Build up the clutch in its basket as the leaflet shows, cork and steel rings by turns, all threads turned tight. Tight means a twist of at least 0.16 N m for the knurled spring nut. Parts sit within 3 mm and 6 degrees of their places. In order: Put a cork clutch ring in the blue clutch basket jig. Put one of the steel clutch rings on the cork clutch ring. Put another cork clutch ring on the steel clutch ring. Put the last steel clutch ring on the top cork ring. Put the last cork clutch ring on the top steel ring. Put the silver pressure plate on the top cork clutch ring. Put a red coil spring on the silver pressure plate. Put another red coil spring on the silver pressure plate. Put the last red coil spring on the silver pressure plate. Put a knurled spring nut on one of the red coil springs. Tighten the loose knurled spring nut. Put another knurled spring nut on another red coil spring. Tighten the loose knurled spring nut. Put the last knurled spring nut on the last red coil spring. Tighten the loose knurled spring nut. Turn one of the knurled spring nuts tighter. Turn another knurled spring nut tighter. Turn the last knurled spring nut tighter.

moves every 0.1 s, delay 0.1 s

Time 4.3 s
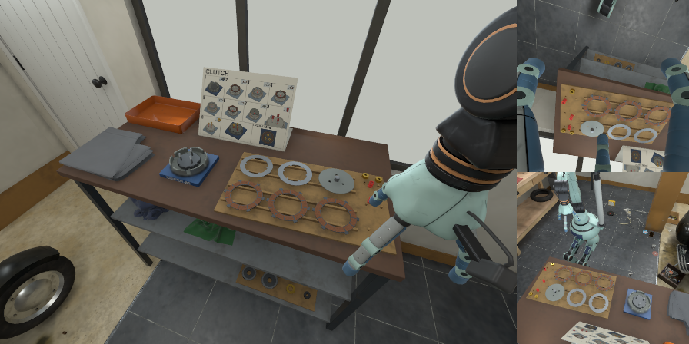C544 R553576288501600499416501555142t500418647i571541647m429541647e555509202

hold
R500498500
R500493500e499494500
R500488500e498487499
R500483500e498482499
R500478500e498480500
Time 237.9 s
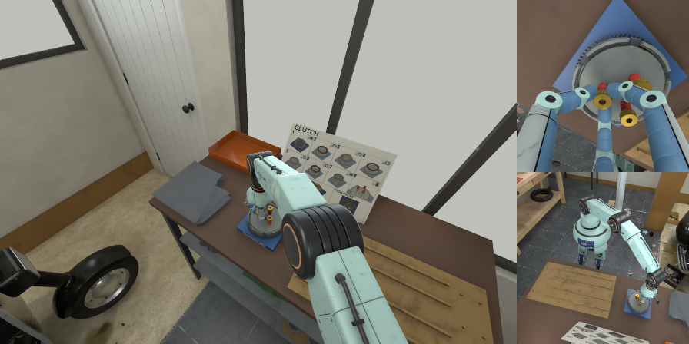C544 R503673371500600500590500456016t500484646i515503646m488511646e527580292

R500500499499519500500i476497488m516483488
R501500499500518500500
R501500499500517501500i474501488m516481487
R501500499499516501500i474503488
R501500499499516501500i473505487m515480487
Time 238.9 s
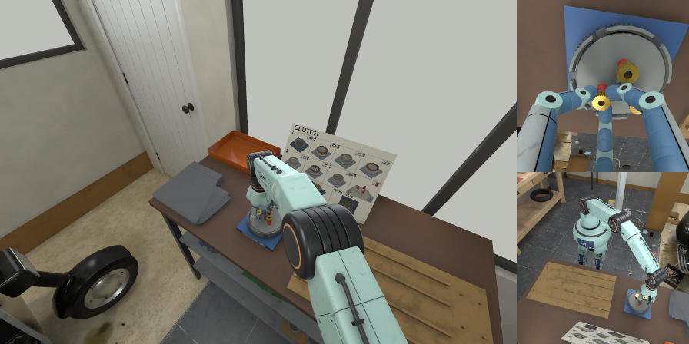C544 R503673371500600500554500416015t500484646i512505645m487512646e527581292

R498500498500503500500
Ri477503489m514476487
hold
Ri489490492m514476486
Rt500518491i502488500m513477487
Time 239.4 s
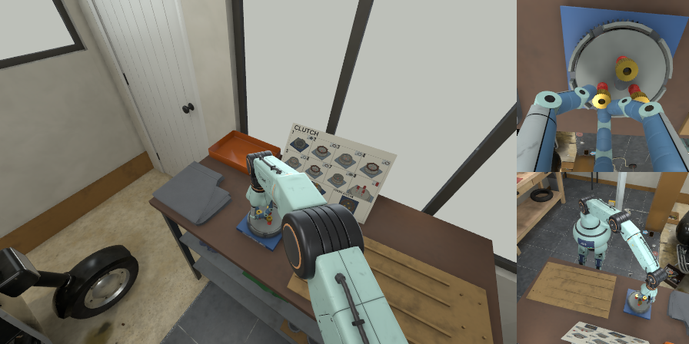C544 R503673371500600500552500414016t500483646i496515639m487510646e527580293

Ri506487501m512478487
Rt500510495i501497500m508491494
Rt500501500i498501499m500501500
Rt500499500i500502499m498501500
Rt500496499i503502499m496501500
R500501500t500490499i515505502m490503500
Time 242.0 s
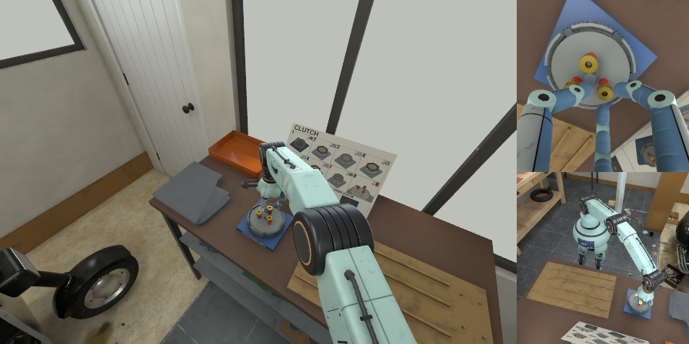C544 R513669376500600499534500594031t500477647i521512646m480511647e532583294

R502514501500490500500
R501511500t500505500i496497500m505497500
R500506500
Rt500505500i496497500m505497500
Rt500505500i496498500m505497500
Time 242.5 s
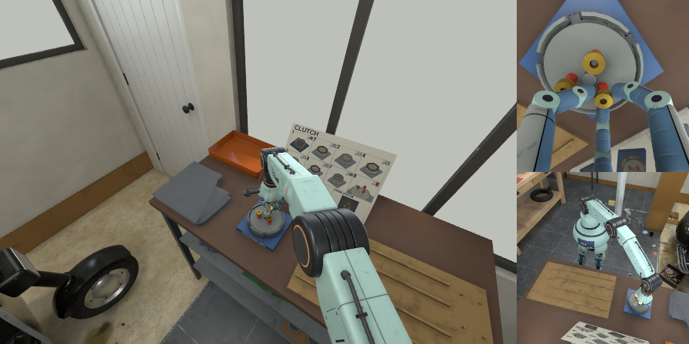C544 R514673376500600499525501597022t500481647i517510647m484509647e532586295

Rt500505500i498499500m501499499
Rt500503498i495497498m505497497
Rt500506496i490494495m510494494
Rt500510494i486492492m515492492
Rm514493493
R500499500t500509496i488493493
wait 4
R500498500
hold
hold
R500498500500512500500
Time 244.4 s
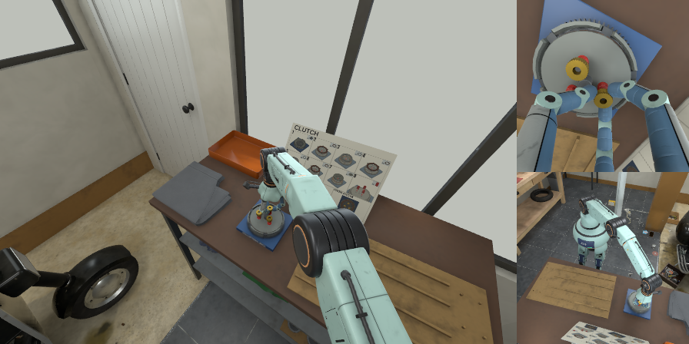C544 R514673376500600499571500571017t500483646i517505646m489511646e532586295

R500498500500529501500i485499494m509488494
R500498500500529500500
R500499500500529500500i484500494m508487494
R500499500500529500500
R500499500500530500500i484501494m507486493
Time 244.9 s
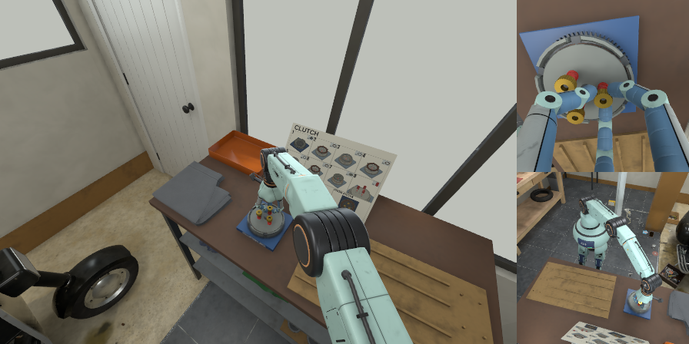C544 R514673376500600499597500523018t500483646i517505646m489511647e532586295

R500499500500530500500
R500499499500530500500i485503494m507483493
R500499499500527500500i488499495m506482493
R500500500500517500500
Ri486499494m508487493
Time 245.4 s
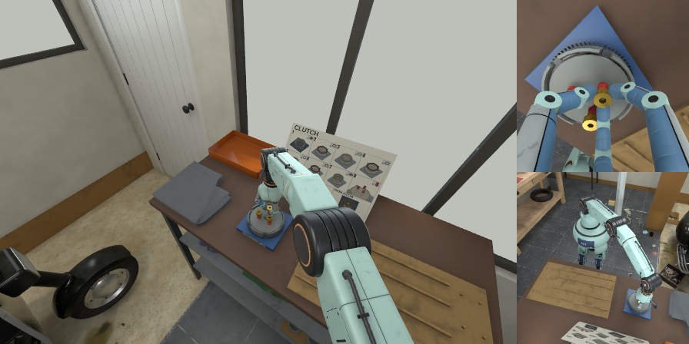C544 R514673376500600500597500475017t500483646i515508646m487508646e532585295

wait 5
Rt500510495m508486493
hold
hold
Rt500505498i493500497m505494497
Rt500500501i499500500m501500500
Rt500498500i502501500m498501500
Rt500496500i503503500m496501500
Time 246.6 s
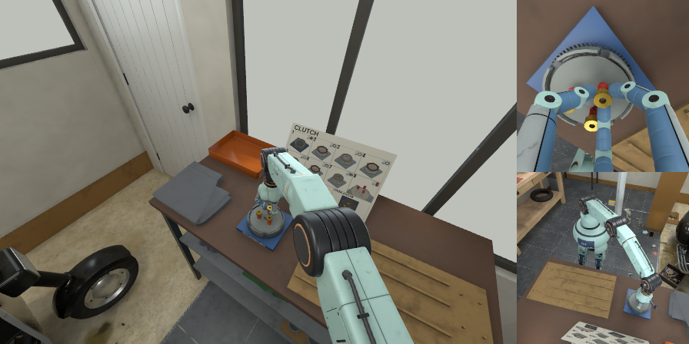C544 R514673376500600500597500475020t500481647i517508646m486510647e532585295

Rt500496499i503503499m496501499
R500501500i502502500m497501500
Rm496501500
Ri501501501m497501500
Rt500504500i497499500m504497500
Ri496499500m503498500
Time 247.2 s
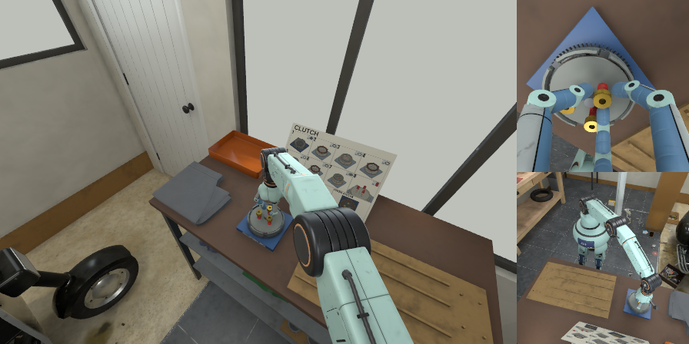C544 R514673376500600500597500475029t500477646i520511646m481511646e532586295

Ri496498500m504498500
Rt500504500i496498500m504498500
Ri496498500m504498500
Rt500502499i497498498m503498498
Rt500508496i489493494m511493493
Rt500514492i481489488m518489488
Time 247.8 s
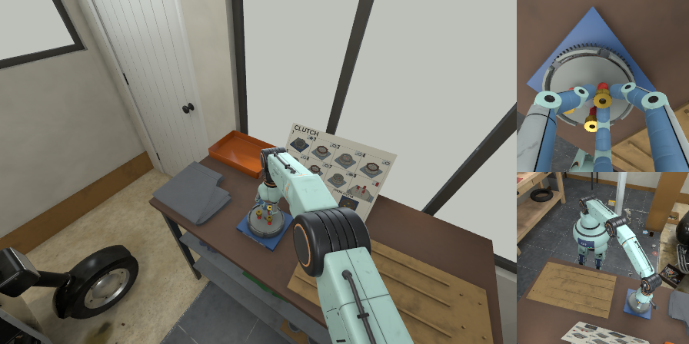C544 R514673376500600500597500475020t500482646i516509646m485509647e532586295

R500500500500503500500t500516491i480488487m520488487
R500499500500507500500t500515492i480489488m519488488
R500499500500512500500
R500499501500516500500
R500499500500518500500m517486488
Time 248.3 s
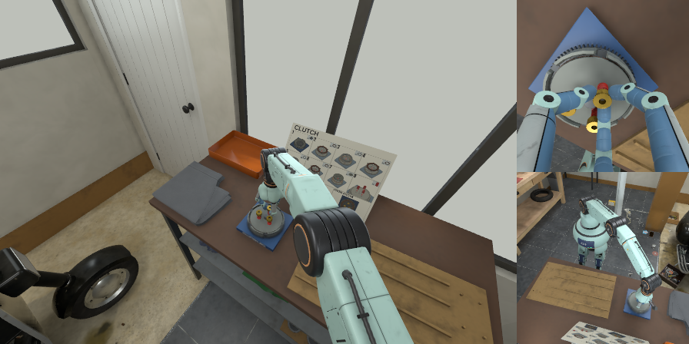C544 R514673376500600500592500462017t500483646i514508646m488510645e532586295

R500499500500518500500
R500499500500519500500i480492489m514483489
R500500500500519500500
R500500500500518500500t500516492i479495488m511480489
R500500500501517500500m509478489
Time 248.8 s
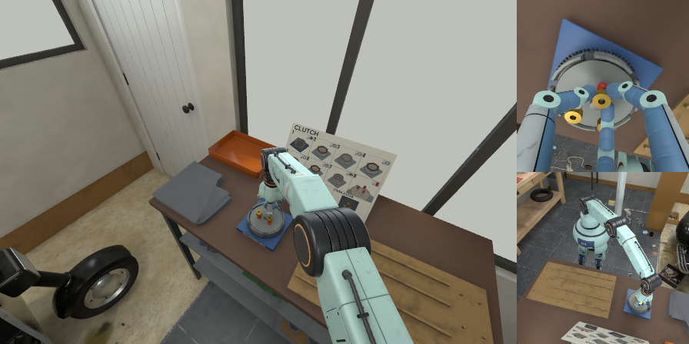C544 R514673376500600499574500433016t500482646i515504645m492513645e532586295

R500500500501516500500
R499500500500515500500i480498490m508476489
R498500500500513500500i481500491m508475489
R498500500500511500500m507473488
R498500500500509500500
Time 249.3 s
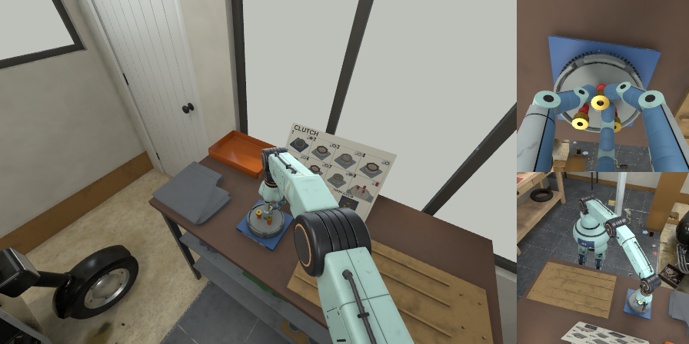C544 R514673376499600500553500415015t500482646i513503644m491513645e532586295

R498500500501507500500i481502491m509473487
R498499500501504500500
Ri480504492
hold
hold
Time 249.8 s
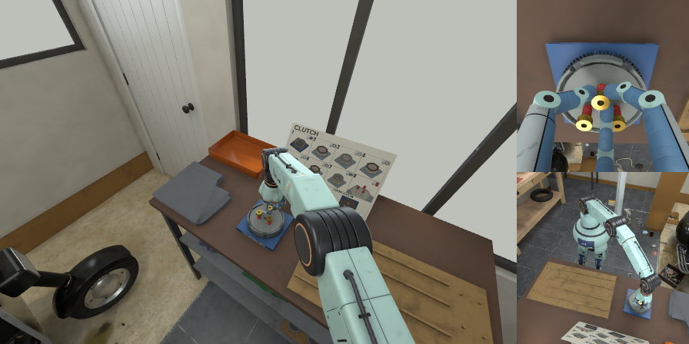C544 R514673376499600500546501411016t500483646i513503644m489512645e532585295

Rt500509496i491499496m506486494
R498500500t500501500i501497500m501501500
Rt500498500i503498500m498502500
Rt500496499i504499499m496502500
Rt500491500i510502500m489503501
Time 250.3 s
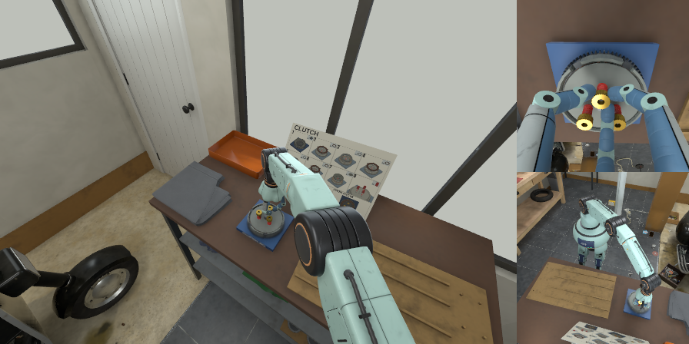C544 R514673376499600500546501411020t500480646i514509645m488514646e532585295

Ri512504501m489501501
Rt500496501
Rt500499500i503504501m496499500
R500496500m498499500
R500489500
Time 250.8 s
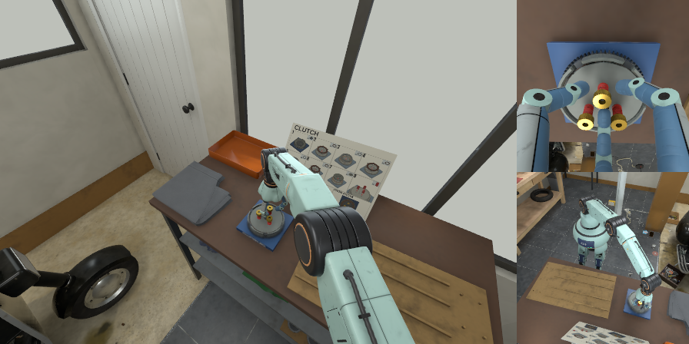C544 R514673376499600500546501411039t500473646i525513646m477515646e532584295

R500486498500490500500t500501500i499500500m501498500
R500486495500471499500t500504499i494497498m506496498
R499491492500457499500t500501500i498499500m502499500
R499496491500449500500t500504499i494497498m506497498
R500499490500445500500t500500501i500500501m500500501
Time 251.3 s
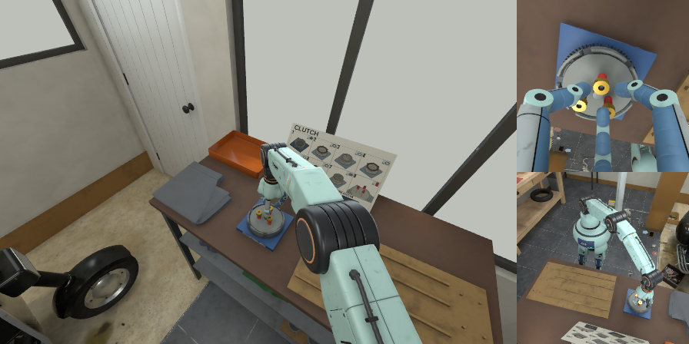C544 R513667373500600500582500443033t500475646i521512646m480512646e532576293

R500500490500445500500t500504499i495497498m505497498
R499500490500446500500t500500501i500500501m500499500
R499500490500445500500t500504498i495497498m505496498
R499499491501446500500t500501500i500500501m500500501
R500500490500445500500t500499501i503501502m497502502
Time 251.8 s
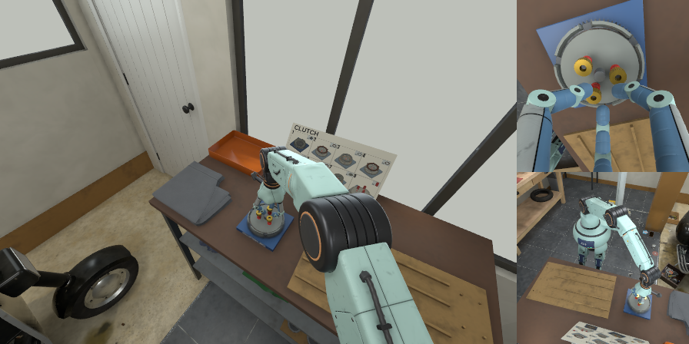C544 R513667368500600500590500543023t500478645i517510645m484509645e533569290

R500504491500452500500i504502502
R500510493500466500500m497502501
R499512497500479500500
R499513499
R500511500t500505500i495498500m504497500
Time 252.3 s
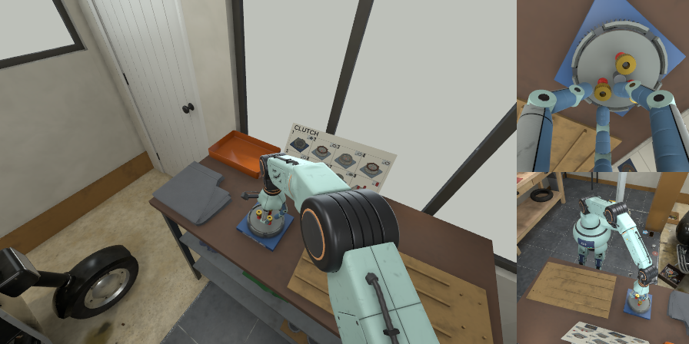C544 R513671364500600500544501590030t500477647i520511647m480512647e532569290

R501505500500500500500
Rt500505500i495497500m504497500
R500500500t500505500i495497500m505498500
Rt500501500i499499500m505498500
R500500500m505498500
